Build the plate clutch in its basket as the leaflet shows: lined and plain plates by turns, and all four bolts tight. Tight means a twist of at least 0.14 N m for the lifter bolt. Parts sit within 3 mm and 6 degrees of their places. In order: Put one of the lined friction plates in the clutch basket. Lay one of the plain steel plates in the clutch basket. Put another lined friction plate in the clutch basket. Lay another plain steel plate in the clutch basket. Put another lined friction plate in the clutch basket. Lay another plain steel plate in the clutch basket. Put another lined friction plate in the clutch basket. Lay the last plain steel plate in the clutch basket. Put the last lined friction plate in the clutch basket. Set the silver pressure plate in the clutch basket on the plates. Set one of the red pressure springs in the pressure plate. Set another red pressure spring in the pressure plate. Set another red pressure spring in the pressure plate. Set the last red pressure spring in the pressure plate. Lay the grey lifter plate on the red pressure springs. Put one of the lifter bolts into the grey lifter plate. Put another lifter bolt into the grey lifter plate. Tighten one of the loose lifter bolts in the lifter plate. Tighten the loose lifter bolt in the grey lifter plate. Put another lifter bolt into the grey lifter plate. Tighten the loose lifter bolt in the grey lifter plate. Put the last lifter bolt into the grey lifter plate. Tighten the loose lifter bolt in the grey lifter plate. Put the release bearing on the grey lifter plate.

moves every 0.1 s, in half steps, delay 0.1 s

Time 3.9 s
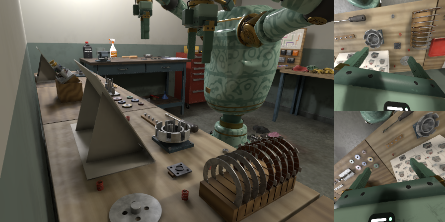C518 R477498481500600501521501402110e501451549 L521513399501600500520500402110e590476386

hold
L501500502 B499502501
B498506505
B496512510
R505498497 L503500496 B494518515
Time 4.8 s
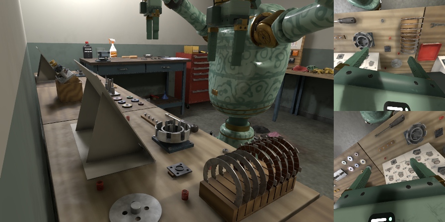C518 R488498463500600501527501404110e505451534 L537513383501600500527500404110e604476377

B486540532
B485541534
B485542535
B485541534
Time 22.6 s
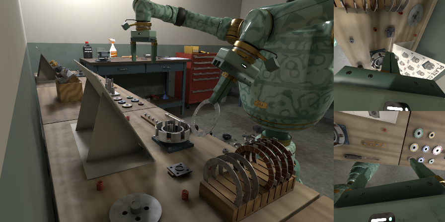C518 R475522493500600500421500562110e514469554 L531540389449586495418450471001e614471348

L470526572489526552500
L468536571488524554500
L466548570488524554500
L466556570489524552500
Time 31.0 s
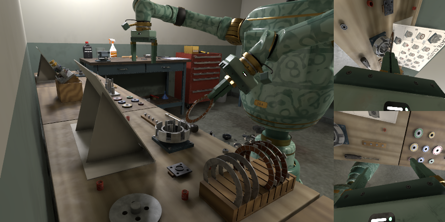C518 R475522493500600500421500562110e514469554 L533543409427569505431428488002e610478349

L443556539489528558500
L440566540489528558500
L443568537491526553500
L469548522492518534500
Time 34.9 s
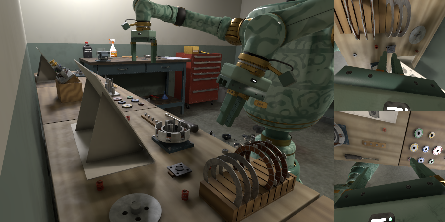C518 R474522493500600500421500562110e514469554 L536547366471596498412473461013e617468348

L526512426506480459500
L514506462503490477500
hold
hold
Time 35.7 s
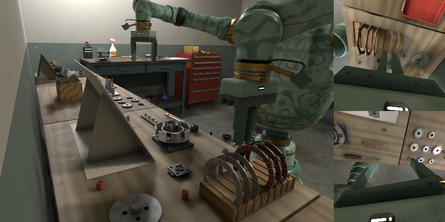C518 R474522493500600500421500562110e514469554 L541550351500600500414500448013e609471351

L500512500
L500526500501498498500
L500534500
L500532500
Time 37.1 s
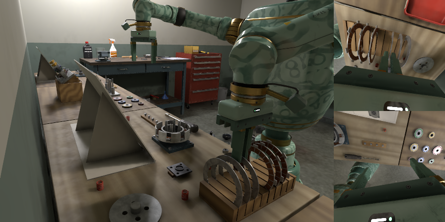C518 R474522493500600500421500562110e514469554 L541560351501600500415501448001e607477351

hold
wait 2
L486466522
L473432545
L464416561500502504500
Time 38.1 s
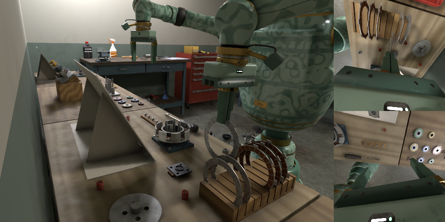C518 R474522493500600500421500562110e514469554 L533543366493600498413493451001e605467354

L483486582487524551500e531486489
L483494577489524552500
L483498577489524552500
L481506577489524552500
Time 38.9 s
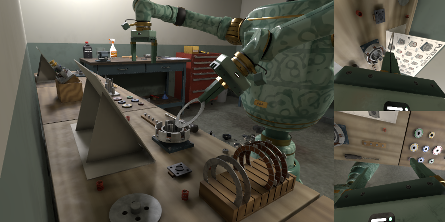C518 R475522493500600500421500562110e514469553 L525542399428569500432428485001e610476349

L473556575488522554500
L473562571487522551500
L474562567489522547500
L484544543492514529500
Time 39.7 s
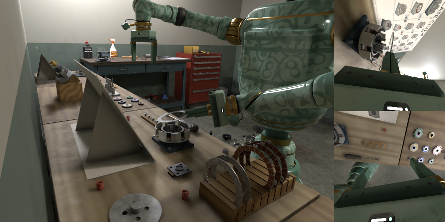C518 R475522493500600500421500562110e514469553 L518558421404526515475403503001e605514356

hold
hold
L500514500
L498528499
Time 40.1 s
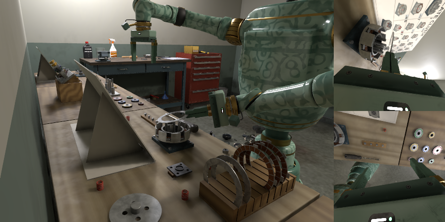C518 R475522493500600500421500562110e514469554 L518559421404526515474403504001e604513356

L498532499501500498500
L500526500
L500520500
L500518500
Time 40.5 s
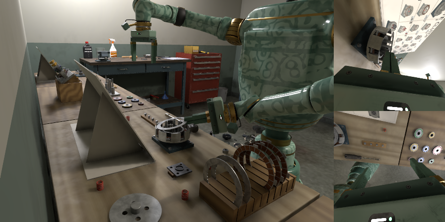C518 R474522493500600500421500562110e514469554 L517565421405527515474404503001e605517358

hold
hold
hold
L502500501500500500512
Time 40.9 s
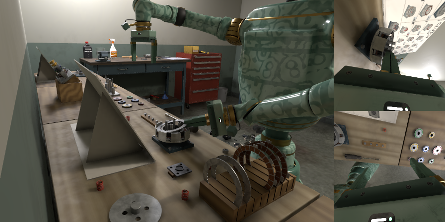C518 R474522493500600500421500562110e514469554 L517567420405527515474404503001e605518359

hold
L500500500
hold
L510496498
L528490496
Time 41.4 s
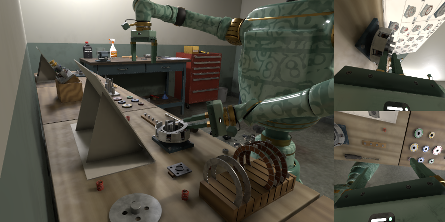C518 R474522493500600500421500562110e514469554 L517567420405527515474404503013e605518359

L543478479502496490500e524470473
L549464455508486471500e526434459
L548454438510480456500e526406454
L548450431510478450500e525390461
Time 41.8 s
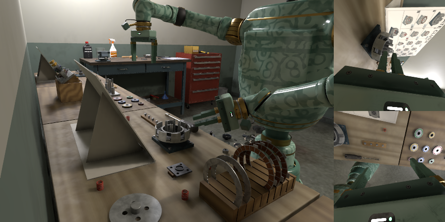C518 R475522493500600500421500562110e514469554 L525561414408539510461408498013e609512353

L549450429513476449500e526380470
L551452430513476449500
L554458427512476446500
L556464428512476446500
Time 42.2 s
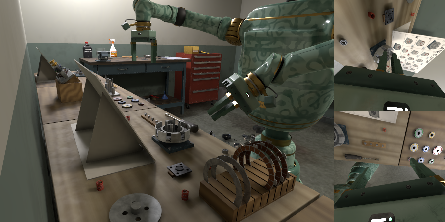C518 R475522493500600500421500562110e514469554 L535552399427569500432428484013e615489346

L559474427512474446500
L559482425512474446500
L560492423513476447500
L563502422513476447500e525484497
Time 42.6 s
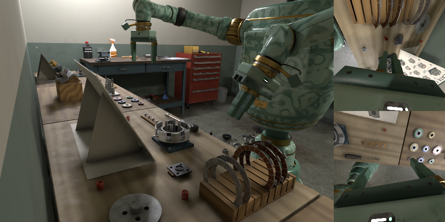C518 R475522493500600500421500562110e514469553 L547547383458591496415459466013e623470345

L565510421513476447500
L565516421512476446500e509510495
L551514439509482458500e500518496
L526508470505490478500
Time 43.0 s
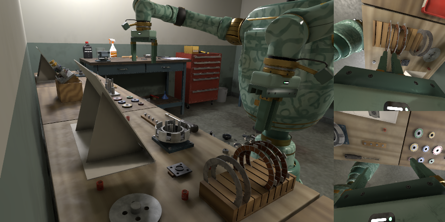C518 R475522493500600500421500562110e514469553 L560550366494600499413494450013e627469344

hold
hold
L502498501
hold
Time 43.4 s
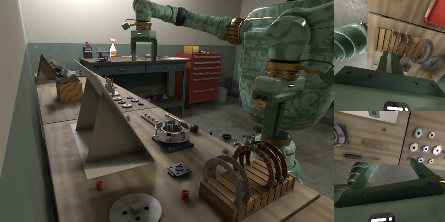C518 R475522493500600500421500562110e514469554 L561550364500600500415500448013e627470344

hold
hold
L501516498501500498500
L501532498
L501540498501498498500
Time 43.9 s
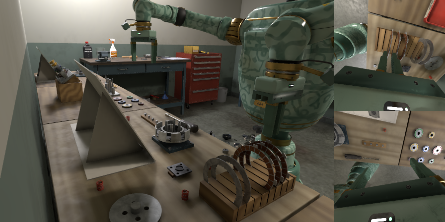C518 R475522493500600500421500562110e514469553 L561551364500600500415500448013e626471344

L502536501
L502522501
hold
hold
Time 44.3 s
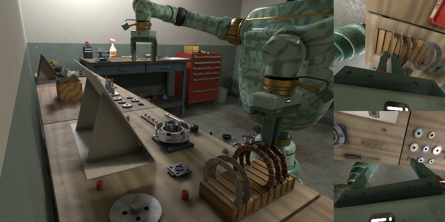C518 R475522493500600500421500562110e514469553 L561559364501600501415501447013e625475344

hold
hold
L500500500500500500487
hold
hold
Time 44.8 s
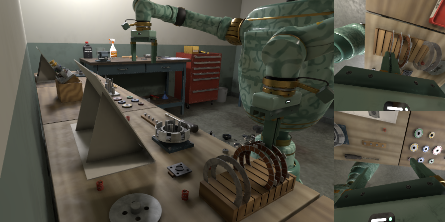C518 R475522493500600500421500562110e514469554 L561559364501600501415501447003e625475344

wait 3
L484468528
L466438555
L456422570499502502500
L455426572500504504500e455452529
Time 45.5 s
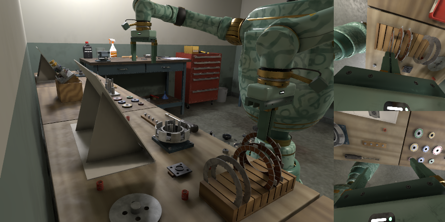C518 R475522493500600500421500562110e514469553 L558553369501600500415501447002e621471346

L453440571496510520500e471462523
L450456572494518536500e491476511
L455476566492524546500
L458490558491526553500
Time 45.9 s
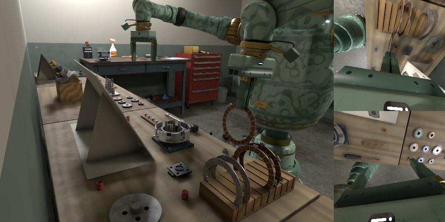C518 R474522493500600500421500562110e514469553 L548540384488599498412488454002e615463350

L458498554490528554500
L456500553490528554500
L457506551490528554500
L455514551492528555500
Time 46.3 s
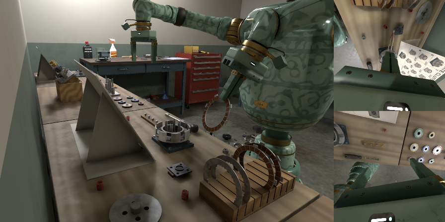C518 R475522493500600500421500562110e514469553 L540539396452588498416453472002e615467349

L452526552492528555500
L451534551490528554500
L449546550490528556500
L447554549490526556500
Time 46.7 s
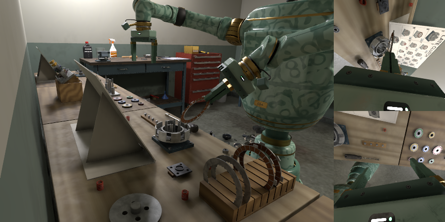C518 R475522493500600500421500562110e514469554 L530544407423564507436424491002e612486347

L445564549490528556500
L448564546489526552500e498622536
L472548532492518534500
hold
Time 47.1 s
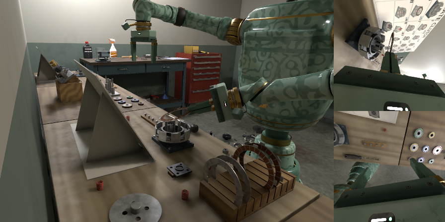C518 R475522493500600500421500562110e514469554 L518556418407531521470405504002e610512353

L503504499
hold
hold
hold
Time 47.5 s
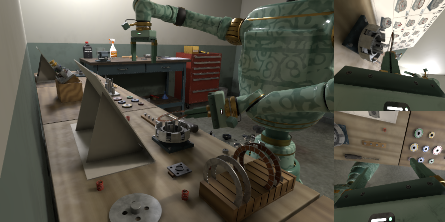C518 R475522493500600500421500562110e514469553 L517558420406525523475403506002e610516354

hold
L503516499
L501530498502500501500
L500532500
L500524500
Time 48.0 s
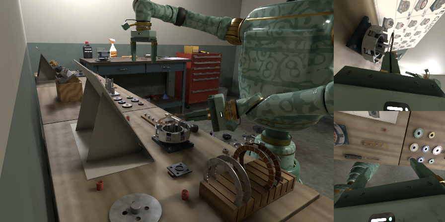C518 R475522493500600500421500562110e514469554 L517562419406525523475403506002e611519355

L502520501
L502518501
L500510500501498498500
L500502500
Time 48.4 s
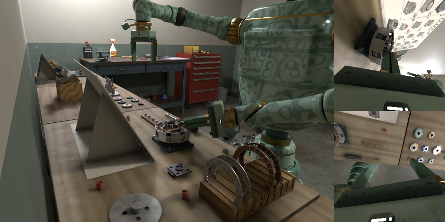C518 R475522493500600500421500562110e514469554 L517567419406525523475403505002e612522356

L500498500500500500500
hold
hold
hold
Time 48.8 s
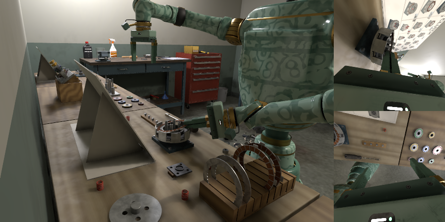C518 R475522493500600500421500562110e514469554 L517567419406526523475403505002e611522357

L502500501500500500511
hold
hold
hold
L512498498
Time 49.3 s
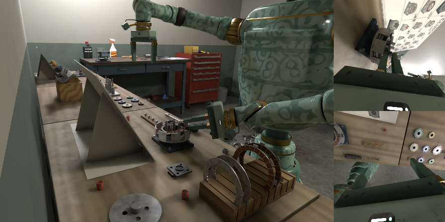C518 R475522493500600500421500562110e514469554 L517567419406526523475403505013e611522357

L529492493
L536480470503494488500e521462470
L530462439507484468500e513416458
L521450418508476454500e502382458
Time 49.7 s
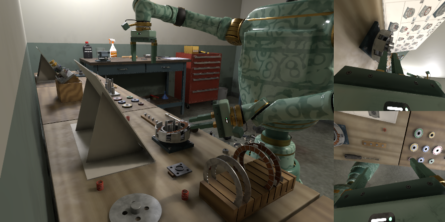C518 R475522493500600500421500562110e514469553 L522564415407531520469405503013e614519353

L519448413509474447500e499362465
L519450413509474447500e498354478
L519448413509474447500e499348493
L521454409510474446500e496356509
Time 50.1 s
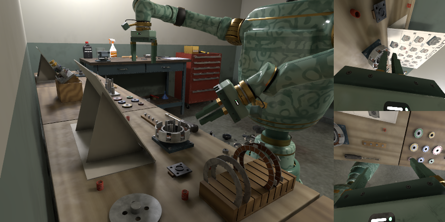C518 R474522493500600500421500562110e514469554 L525554397422562507438422490013e615493346

L521460407510472446500e501384513
L522468405509472447500e504430510
Re500498500 L525480404510474446500e497458512
L526492402512474446500e483472515
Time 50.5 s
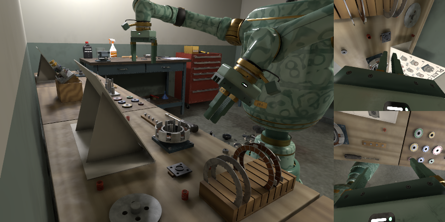C518 R474522493500600500421500562110e514470553 L529547377449586499417451472013e616471347

L526504402512474446500
L524510402509474447500e456512516
L526514400509474447500e450534516
L523514423508480460500e453540513
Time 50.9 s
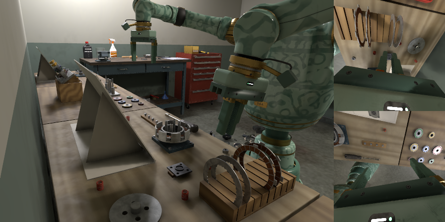C518 R474522493500600500421500562110e514469553 L534549356486599498412487454013e611469350

L512506462505490478500
hold
L500498500498498499500
hold
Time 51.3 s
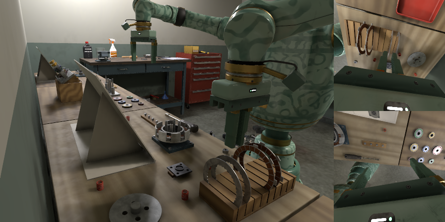C518 R475522493500600500421500562110e514469553 L536550348500600501414501448013e605474352

hold
hold
L502498501
hold
hold
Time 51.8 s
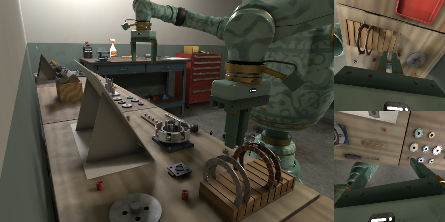C518 R474522493500600500421500562110e514469554 L536550348500600500415500448013e605474352

hold
L500518500
L500538500
L500548500
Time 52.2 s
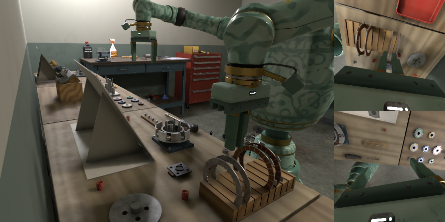C518 R475522493500600500421500562110e514469553 L536553348500600500415500448013e605475352

L502542501
L502526501
hold
hold
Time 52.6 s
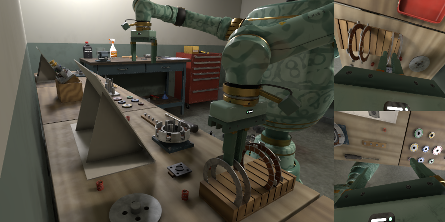C518 R474522493500600500421500562110e514469554 L536560348500600500415500448013e604480352

hold
hold
L500500500500500500487
hold
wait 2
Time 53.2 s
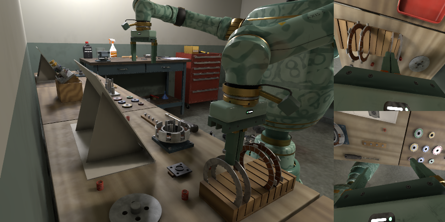C518 R475522493500600500421500562110e514469554 L536560348500600500415500448001e604480352

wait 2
L486466522
L472432547
L463414563498502504500
L466420566497504507500e490448520
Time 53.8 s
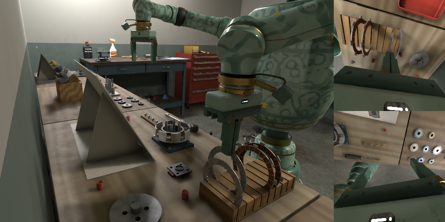C518 R475522493500600500421500562110e514469553 L533554352500600500415500448001e602476354

L474440574494510524500e512450503
L481460583491518537500e540460488
L485478587489522547500e544474482
L489488584487524551500
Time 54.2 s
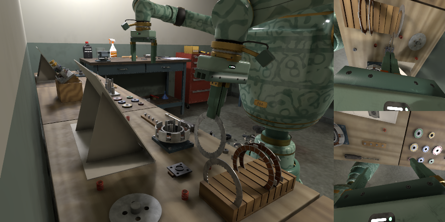C518 R474522493500600500421500562110e514469553 L527541368484599497412484454001e604467355

L487492583489524552500
L490500582489524552500
L488506582489526552500
L485514583489526552500
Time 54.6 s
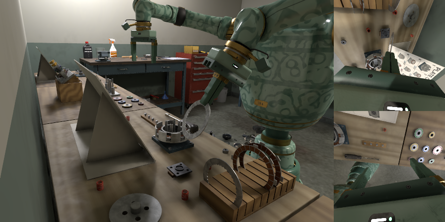C518 R475522493500600500421500562110e514469553 L525540385449586495418450471001e610466352

L483526582489524552500
L481538581488524554500
L480548578488524554500
L478556578489524552500
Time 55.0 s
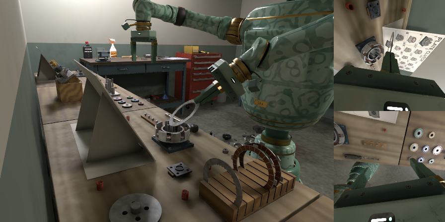C518 R475522493500600500421500562110e514469554 L522545403421561501439421489001e608484349

L477562575488522549500
L480562570489520547500e486622538
L490542546493514532500e493576527
L499518519e500530511
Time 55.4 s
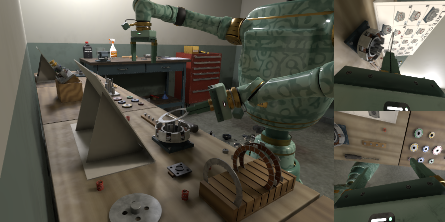C518 R475522493500600500421500562110e514469553 L518556418406531512469405502001e605511355

Le501506503
hold
hold
hold
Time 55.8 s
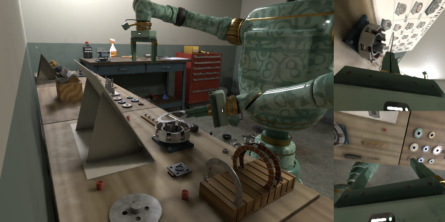C518 R475522493500600500421500562110e514470554 L518558421404525515475403504001e605514356

hold
hold
L501514498
L501530498501500498500
